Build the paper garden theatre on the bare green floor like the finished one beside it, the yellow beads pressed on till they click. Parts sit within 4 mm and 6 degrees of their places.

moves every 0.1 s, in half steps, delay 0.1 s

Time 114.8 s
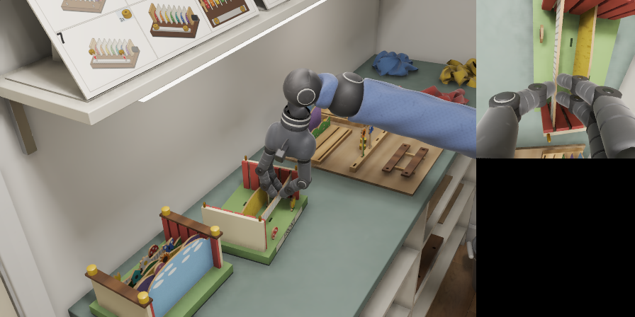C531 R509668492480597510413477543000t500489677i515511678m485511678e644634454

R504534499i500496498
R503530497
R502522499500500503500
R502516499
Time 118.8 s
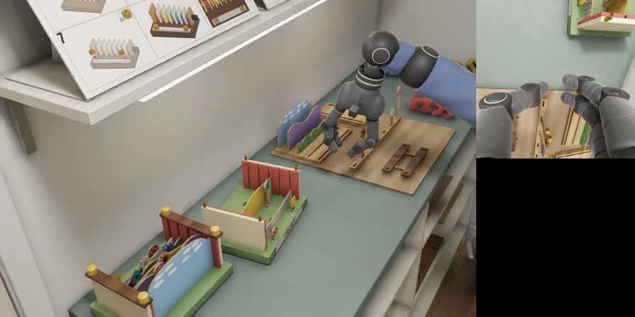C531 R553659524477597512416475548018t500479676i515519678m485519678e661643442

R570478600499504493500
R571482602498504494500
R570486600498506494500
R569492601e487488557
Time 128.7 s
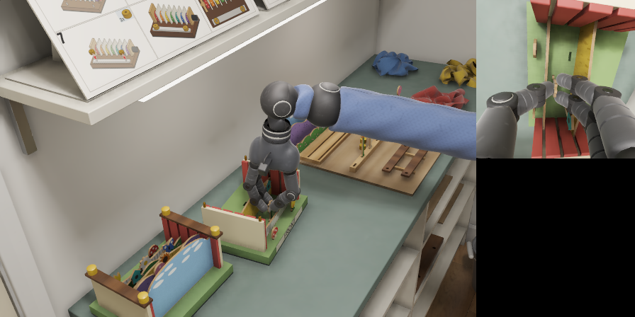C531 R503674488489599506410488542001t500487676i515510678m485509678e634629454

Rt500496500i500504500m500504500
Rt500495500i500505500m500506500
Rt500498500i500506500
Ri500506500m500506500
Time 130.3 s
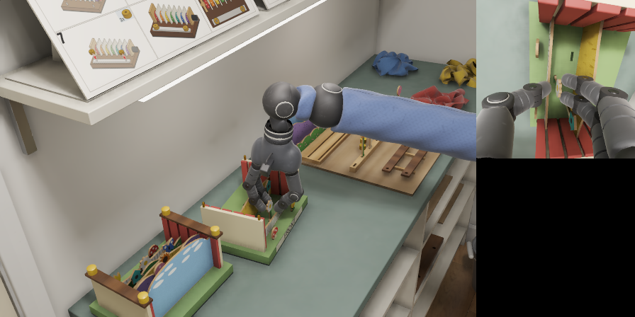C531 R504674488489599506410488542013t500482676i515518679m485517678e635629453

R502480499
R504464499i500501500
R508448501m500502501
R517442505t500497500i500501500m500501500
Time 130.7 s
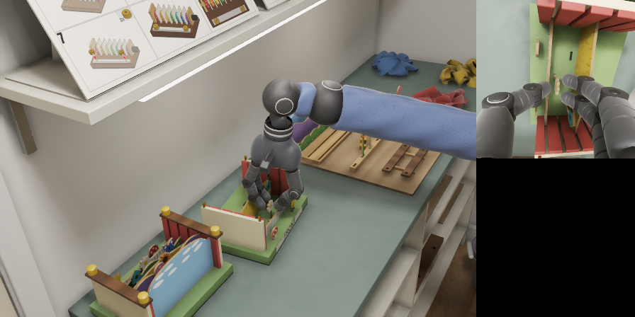C531 R504670488489599506410488542015t500482676i515519678m485520679e634629452

R532444523501502502500m500499499
R549450542503504503500
R564454564504504505500
R573456578504506505500e528514506
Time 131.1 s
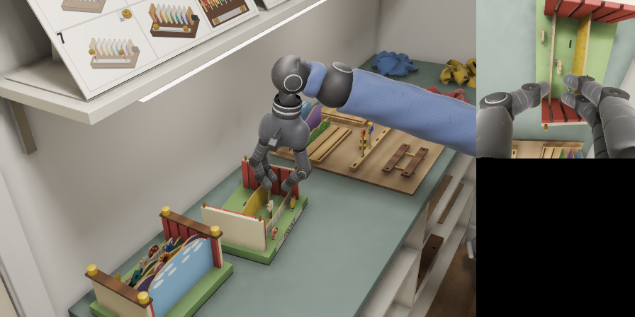C531 R511659495487599507411485544018t500479676i515520678m485519678e638632451

R582468586503506503500e528514509
R583478584501506502500e528514509
R586490585502506499500e530514515
R587498586502508499500e529512517
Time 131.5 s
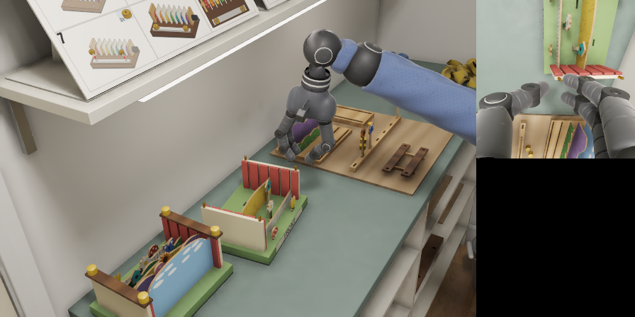C531 R528654512485598509414482547018t500479676i515520678m485519678e645635450

R589502585500508497500e527510517
R590504584500508497500e525508518
R588504584500506497500e525508521
R588506584502506499500e526508526
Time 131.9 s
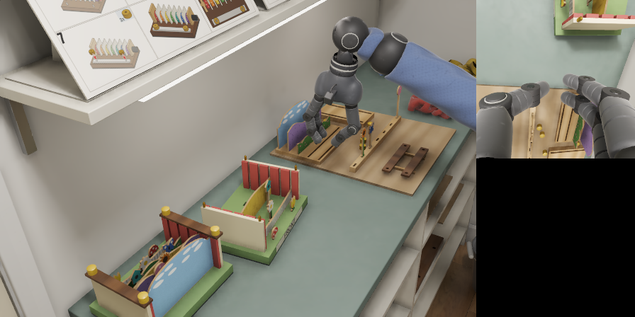C531 R544654528486599509416483551018t500479676i515520678m485519678e649637451

R585506580502506496500e520506528
R583500577499506493500
R567494561493506488500
R553492547489506486500
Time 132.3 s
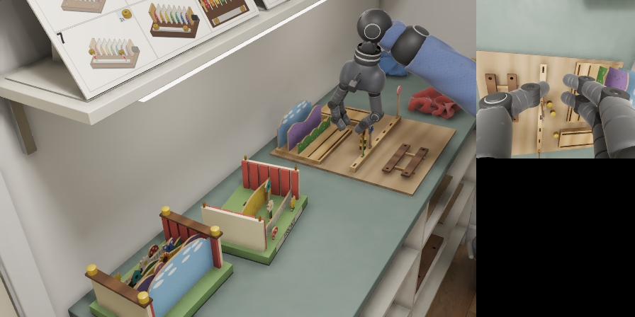C531 R561656545488599509418485555018t500479676i515520678m485519678e653639454

R534502526492504486500
R520516512
R508516501499500496500
hold
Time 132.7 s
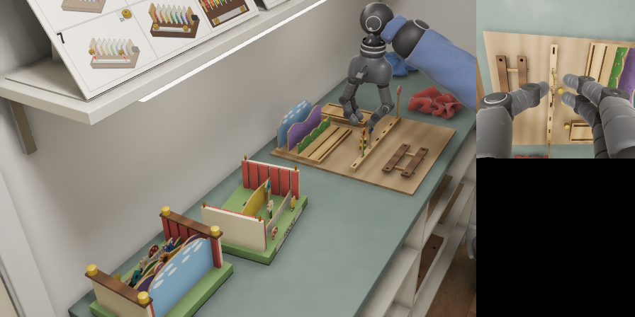C531 R569657552496600503418495558018t500479676i515520678m485519678e651637459

hold
R502496499
hold
R502504499
R502514496
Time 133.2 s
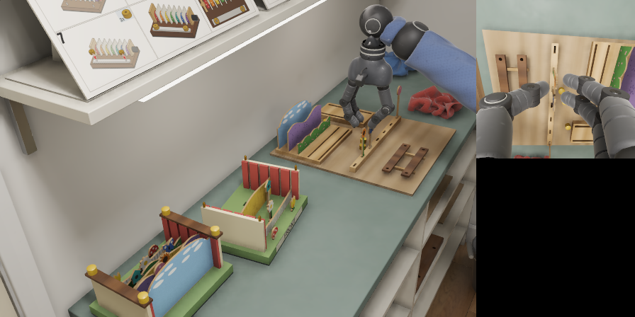C531 R570658552497600503418496558018t500479676i515520678m485519678e651637459

R502522496
R503524497500500500500
R503520497
R503518497
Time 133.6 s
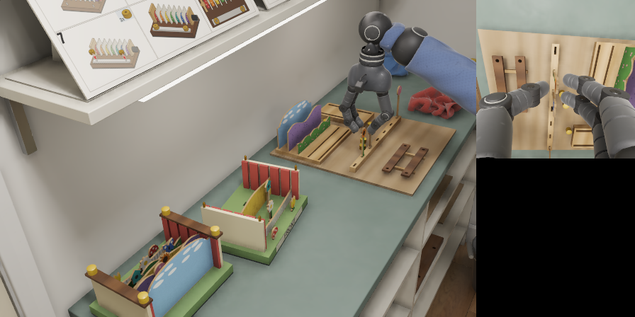C531 R570663552497600503418496558018t500479676i515520678m485519678e653638459

hold
R502502499
hold
Rt500504500i500494499m500495500
hold
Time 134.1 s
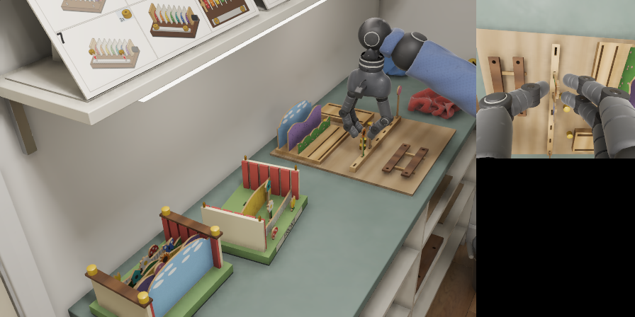C531 R570666552497600503418496558018t500479676i515520678m485519678e655638460

Rt500504500i500494500
Rt500504500i500496500m500495500
Rt500504500i500496500m500495500
Rt500504500i500495500m500495500
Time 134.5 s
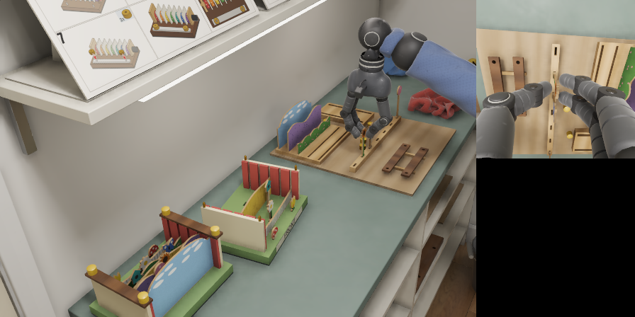C531 R570666552497600503418496558007t500484676i515514678m485514678e655638460

Rt500504500i500495500m500495500
Rt500504500i500495500m500495500
Rt500501499i500499499m500499499
Rt500505497i500497498m500497498
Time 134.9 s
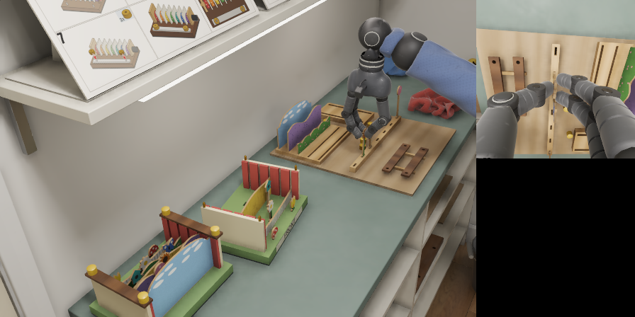C531 R570666552497600503418496558001t500487677i515510679m485510679e655638460

Rt500509496i500494497m500494497
Rt500509496
Ri500493497m500493497
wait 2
R503482497
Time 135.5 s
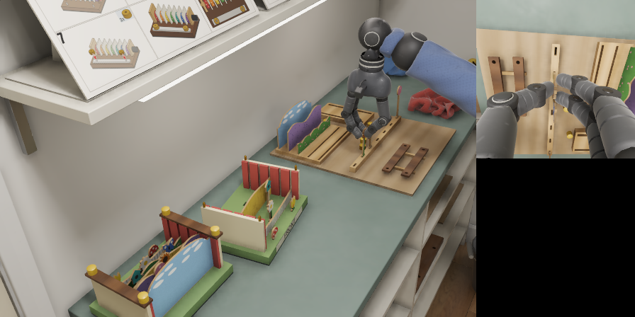C531 R570666552497600503418496558000t500488676i515510678m485509678e655638460

R503468497
R500456497501500502500
R494454492503500503500
R477462480507498512500
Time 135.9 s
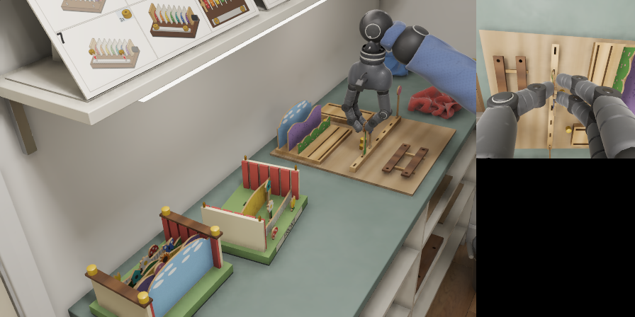C531 R569660552496600504418495558000t500488676i515510678m485509678e653638459

R454472465513496520500
R435474447514496524500
R417468436513496523500
R411460428508496519500e488496482
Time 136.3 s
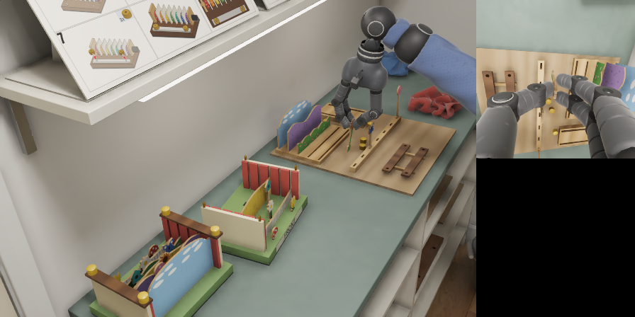C531 R558654544483598512419479555000t500488676i515510678m485509678e654639454

R410456426505494516500e473490486
R407454426504494515500e472490491
R407458426507494515500e478490502
R407458423505496516500e479490506
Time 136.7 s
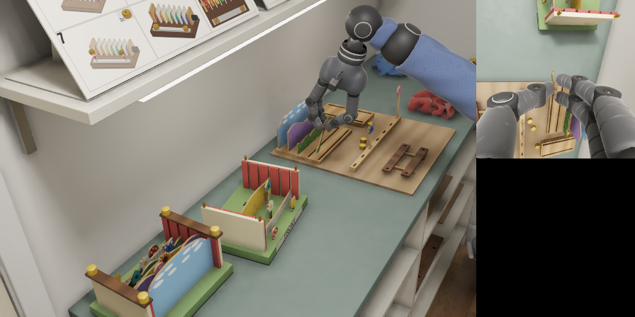C531 R535645527471594516420467550000t500488676i515510678m485509678e651638452

R407462423504494515500
R406476424503494510500
R406492427502494509500
R412516432500496503500
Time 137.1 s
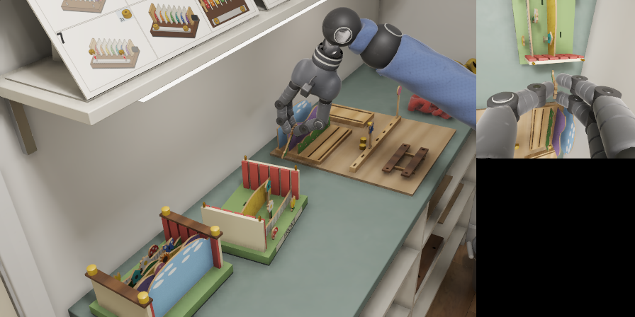C531 R517640513464592518421460546000t500488676i515510678m485509678e648636454

R421536440499496498500
R429556450495496491500
R434566456493496482500
R440552461490496475500
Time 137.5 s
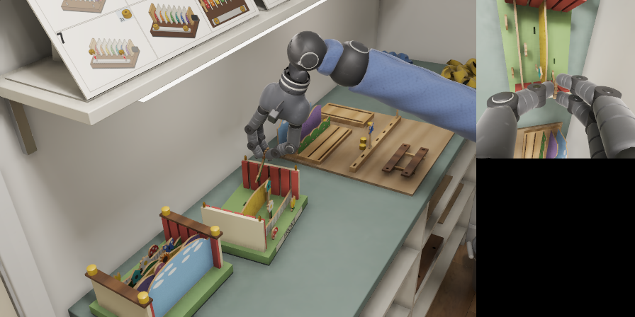C531 R501650502468594516418465545000t500488676i515510678m485509678e641632460

R451534465486496470500
R464512468485496468500
R475504472486496470500
R486508483491498482500
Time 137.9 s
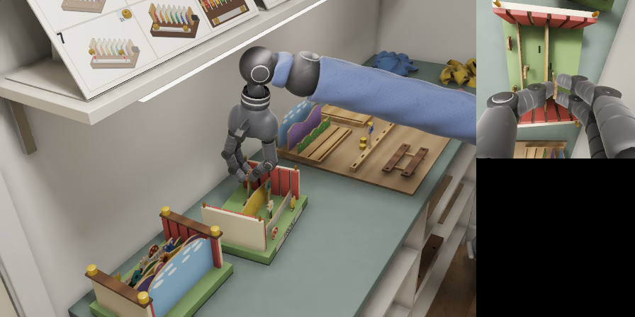C531 R491657495489599506411488545000t500488676i515510678m485509678e623620458

R495516491495500491500
R503514497497500497500
hold
R502496499500500500500
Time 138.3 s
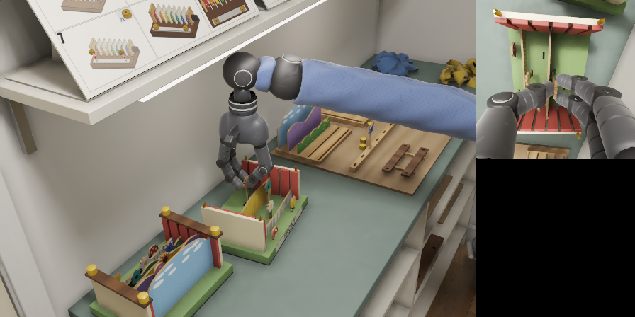C531 R490660493496600502411496545000t500488676i515510678m485509678e616614457

hold
R502496499
hold
hold
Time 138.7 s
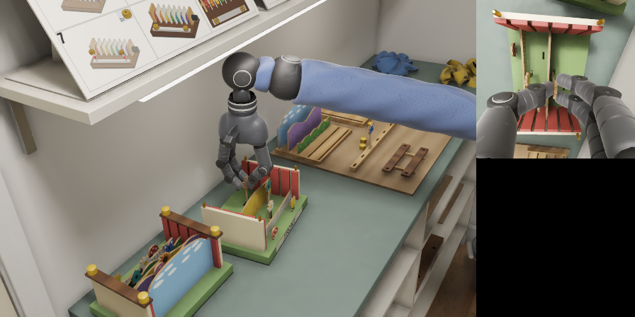C531 R489660493497600502411496544000t500488676i515510678m485509678e615614457

hold
R504496499
hold
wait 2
R501496502501500504500
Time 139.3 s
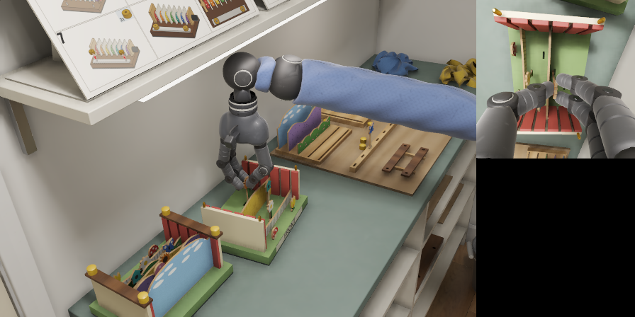C531 R490660493497600502411496545000t500488676i515510678m485509678e616614457

R501498502502498509500
R502500499
R503500497
R502500499
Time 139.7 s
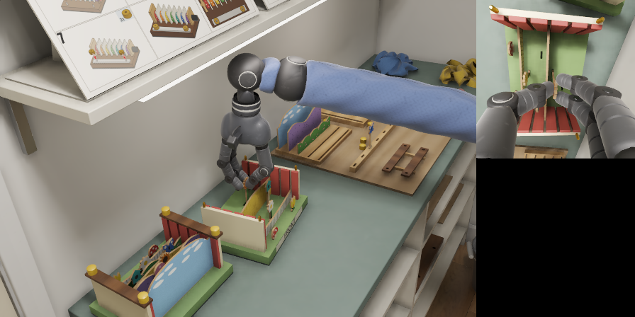C531 R489661493493600503410492544000t500488676i515510678m485509678e618616457

R502504499
R502502499
R503502497
R503504497
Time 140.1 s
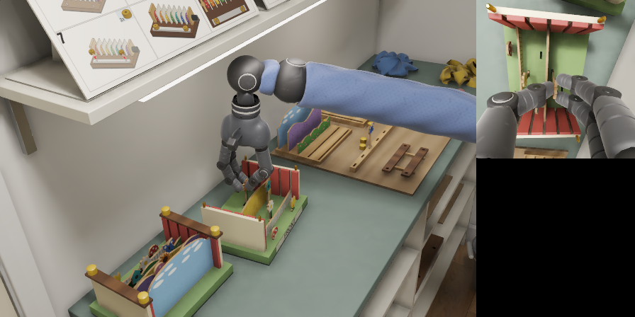C531 R489662494493600503410492544000t500488676i515510678m485509678e618616457

R503504497
hold
R502498499
hold
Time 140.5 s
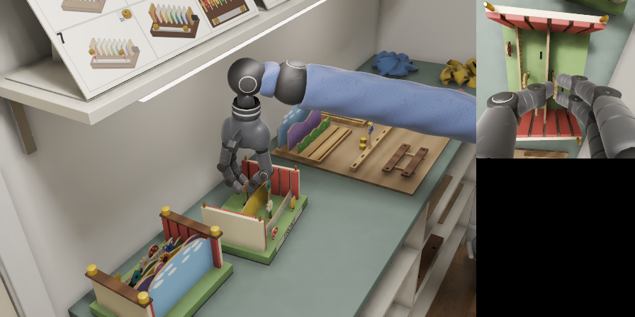C531 R489663493493600503410492544000t500488676i515510678m485509678e618616457

hold
hold
hold
hold
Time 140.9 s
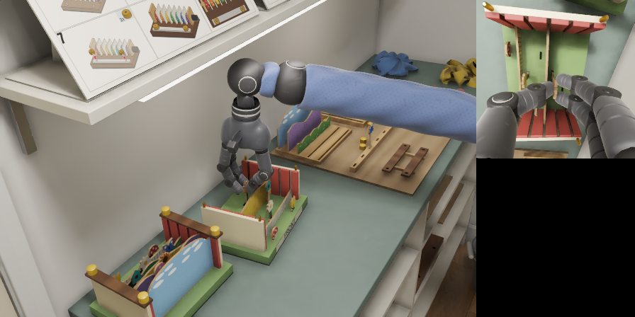C531 R489664493493600503410492544000t500488676i515510678m485509678e618616457

hold
hold
hold
R503496497
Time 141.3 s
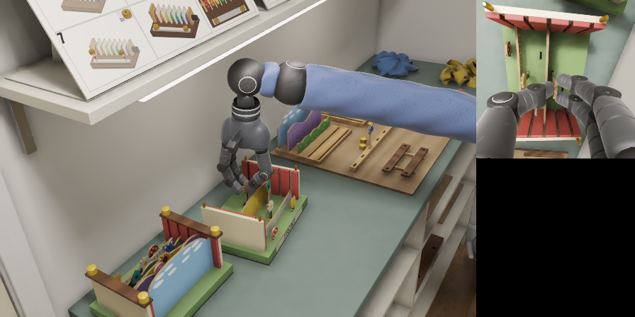C531 R489664493493600503410492544000t500488676i515510678m485509678e618616457

R503498497
R503502497
R503506497
R502506499
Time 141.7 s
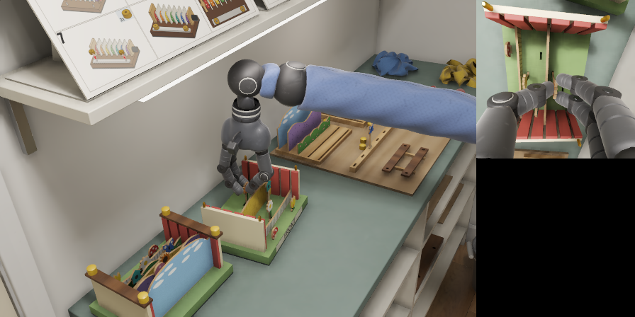C531 R489665493493600503410492544000t500488676i515510678m485509678e618617458

R502506499
R502504499t500507498i500494498m500494498
R503500497t500503499i500497499m500498499
Rt500499500i500501500m500501500
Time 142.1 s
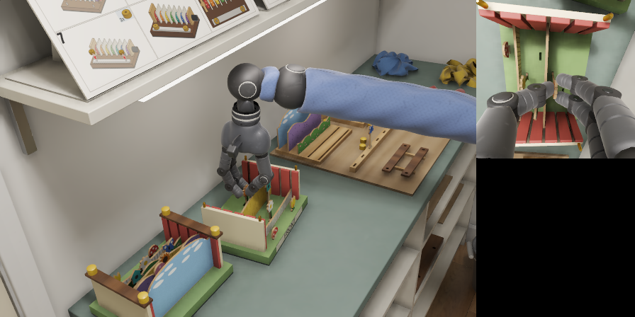C531 R489666493493600503410492544000t500488676i515510678m485510678e618617458

Rt500498500i500502500m500502500
Rt500496500i500503500m500503500
Rt500495500i500503499m500503499
hold
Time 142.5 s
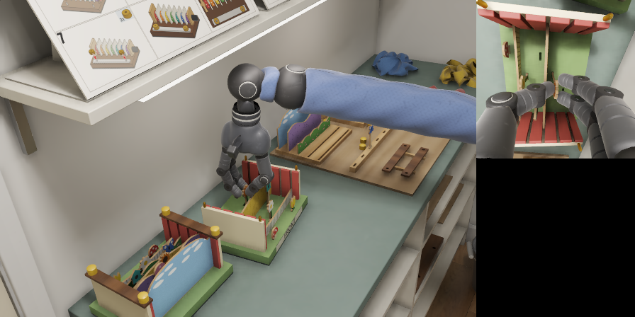C531 R489666493493600503410492544003t500487675i515513678m485512678e618617458

Rt500494501i500502500m500502500
hold
R506498498t500493502
hold
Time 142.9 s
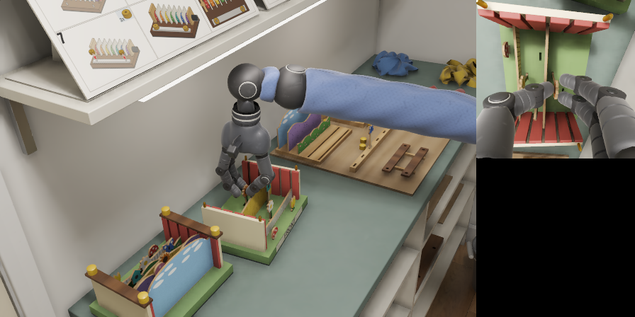C531 R489666493493600503410492544006t500486674i515515678m485514678e618617458

R507498497t500492503
hold
Rt500491504
Rt500495502i500501500m500501500
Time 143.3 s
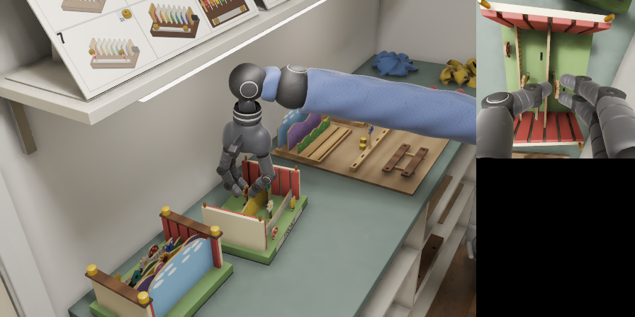C531 R490666493493600503410492544012t500481676i515515678m485515678e619617458

Rt500502500m500502500
Rt500504499
Rt500504499
Rt500504499
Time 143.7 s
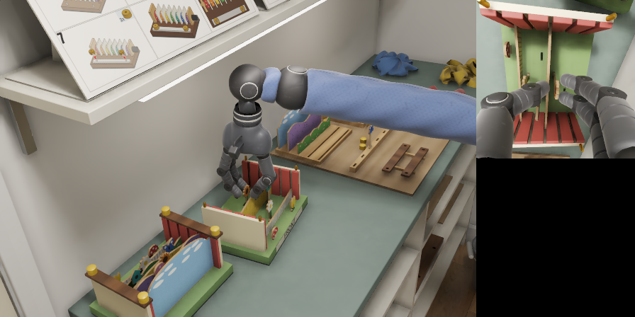C531 R490666493493600503410492544013t500480677i515516678m485516678e619617458

hold
hold
Rt500502499
R503490497
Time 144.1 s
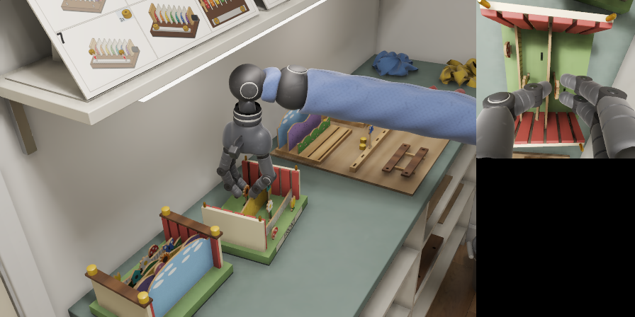C531 R490666493493600503410492544011t500483676i515516678m485516678e619617458

R503474497
R504460499t500499500
R507454502501500502500
R515458509504500505500t500498501
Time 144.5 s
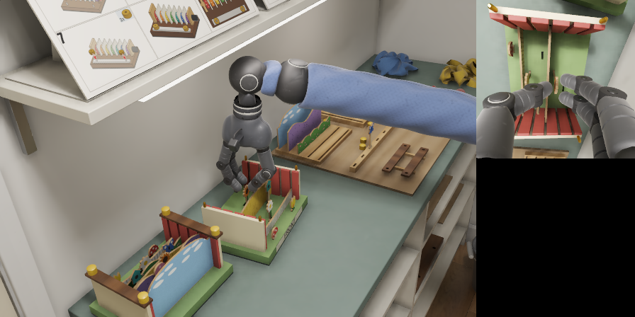C531 R490661493493600503410492544010t500483676i515516678m485516678e618617457

R530472525508502509500i500501500
R548486541510504515500t500496500i500503500m500503500
R567494561513504520500t500497500
R583492574513504520500i500503500
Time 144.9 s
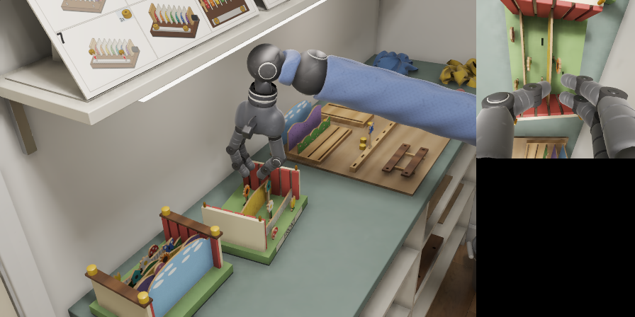C531 R497657500484598509412482545014t500481676i515517678m485518678e625622458

R590484584513504516500
R590478584510504512500
R593478587
R593484584503504500500e533516499
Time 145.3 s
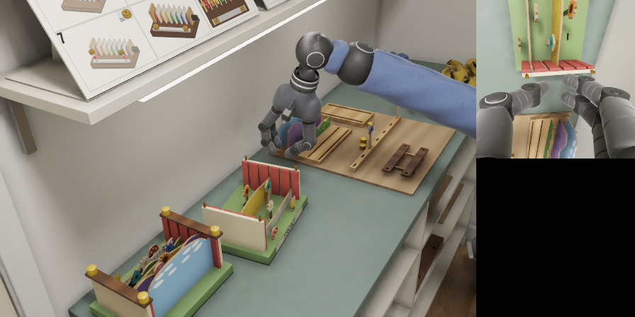C531 R515654517474595517416469545018t500479676i515520678m485519678e644633462

R593490584
R595500586500504497500
R594502589499504496500
R594502589498504494500
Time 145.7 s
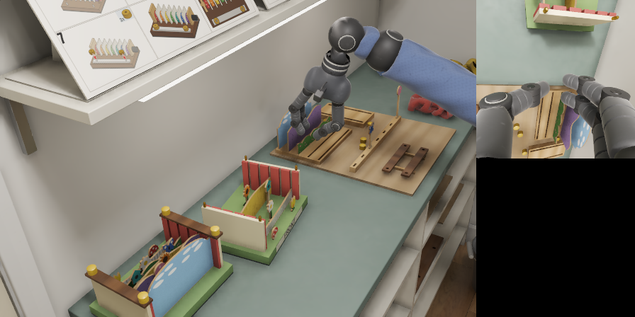C531 R535653536474595518417469547018t500479676i515520678m485519678e651637460

R591500588499504493500
R593496590499506493500
R593492590499506493500
R594492589497504493500
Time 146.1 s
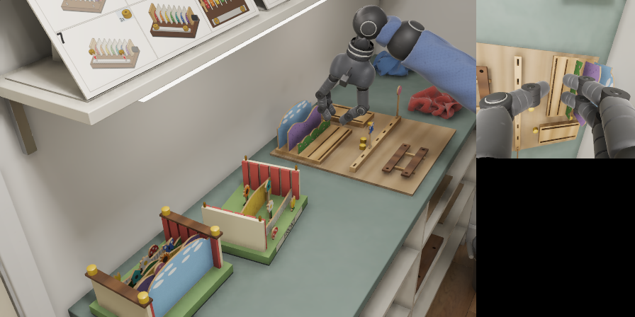C531 R554653555478596517418472550018t500479676i515520678m485519678e654638461

R593494587497504493500
R593496587497504493500
R593500590499504493500e509492549
R593502590502504496500e517492553
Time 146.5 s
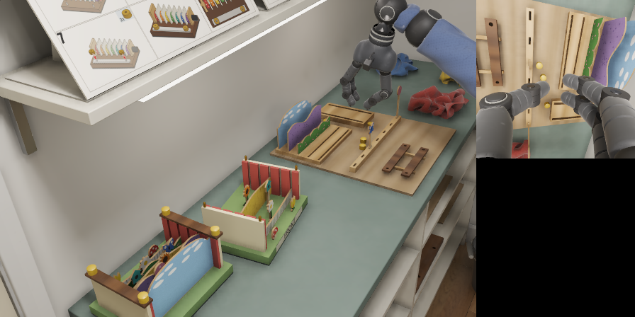C531 R573653573483597515418477552018t500479676i515520678m485519678e653636465

R591504588502504496500e523492554
R593498587499504493500e517488563
R592486583493504488500e502476573
R586478575487504487500
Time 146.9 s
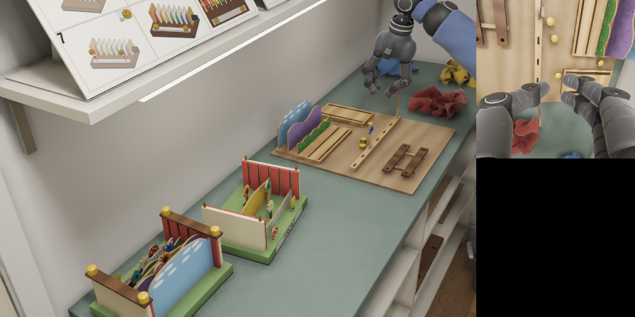C531 R592653592487598514418481554018t500479676i515520678m485519678e655635474

R571478563484504487500
R555488546487502487500
R536502525491502489500
R520512509495500494500
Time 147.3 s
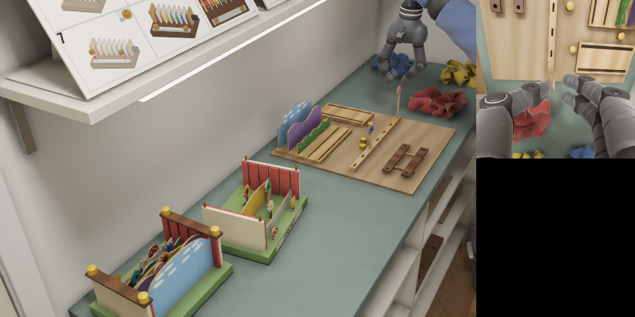C531 R607651604496600504419494558018t500479676i515520678m485519678e654628489

R508510501
hold
R502496499
hold
R503500500
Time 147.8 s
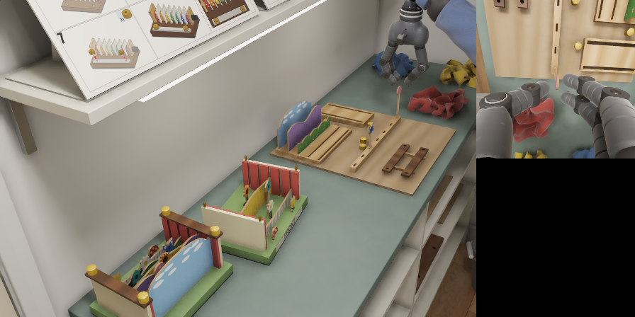C531 R608653605497600503418496558018t500479676i515520678m485519678e655628490

R503508500
R503518500
R502524499
R502526499
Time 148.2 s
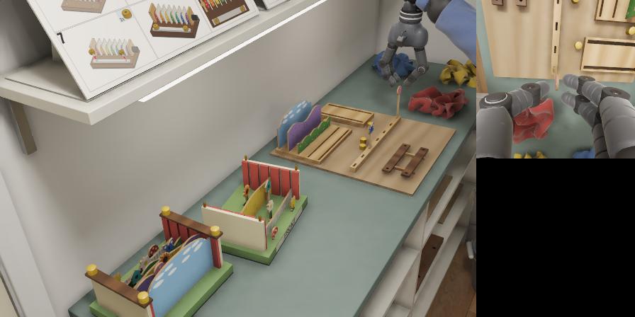C531 R608655605497600503418496558018t500479676i515520678m485519678e656629490

R502522499500502500500
R502518499
R503508497500500500500
hold
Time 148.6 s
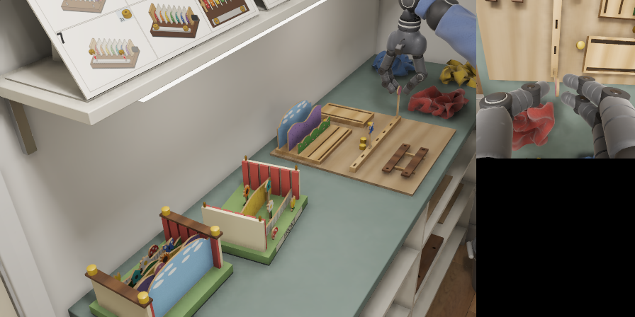C531 R607661605497600503419496558018t500479676i515520678m485519678e658630490

hold
Rt500504500i500495500m500496500
hold
Rt500504500m500496500
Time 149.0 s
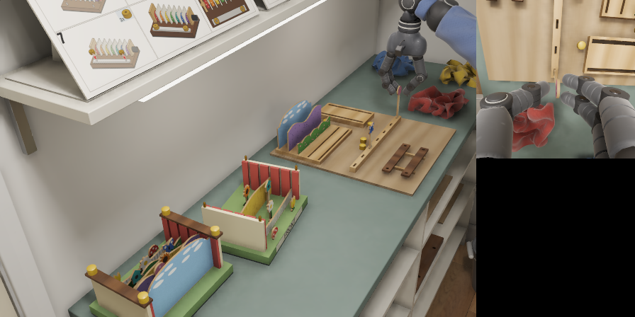C531 R608661605497600503419496558013t500482676i515517678m485517678e659630490

Rt500504500i500495500m500495500
Rt500504500i500495500
R502496499t500504500i500495500m500496500
Rt500504500i500495500m500495500
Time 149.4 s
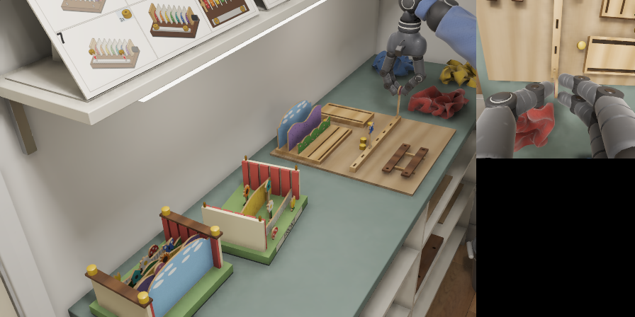C531 R608661605497600503419496558004t500486676i515512678m485513678e659630490

Rt500504500i500495500
Rt500501500i500499500m500499500
Rt500504498i500497498m500498498
Rt500508496i500495497m500495497
Rt500510495i500493496m500493496
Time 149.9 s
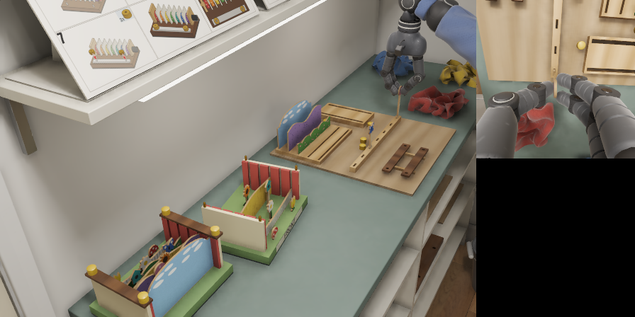C531 R607661605497600503419496558001t500487677i515510679m485511678e659630490

Rt500509496i500493497m500493497
hold
hold
R502482499
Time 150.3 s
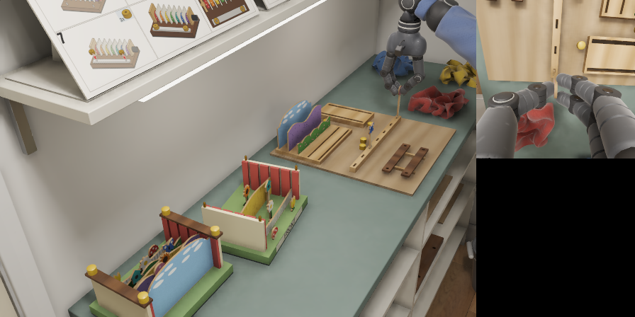C531 R607661605497600503419496558000t500488676i515510678m485511677e659630490

R502468499
R500460497
R495460494503500503500
R480466485509500508500
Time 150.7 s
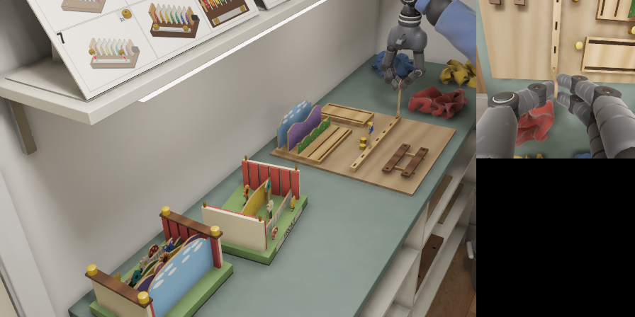C531 R607656605497600503419496558000t500488676i515510678m485511677e657629490

R462476472513498513500
R437486453519498518500
R419488444522498521500
R408490433516498520500e499522444
